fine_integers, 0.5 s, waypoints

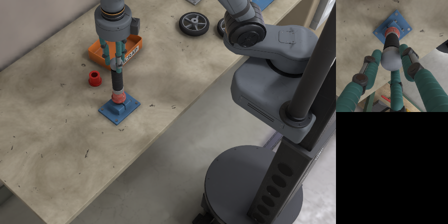R 456 344 1020, 1 1 -100, 2 -100 -1, 36. Base. Camera -220 959 2064, 35 -46 -82, -76 -65 4
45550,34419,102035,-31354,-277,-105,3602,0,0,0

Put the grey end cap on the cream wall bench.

40041,32348,102094,-30879,5320,-53,2429,-1,2,0
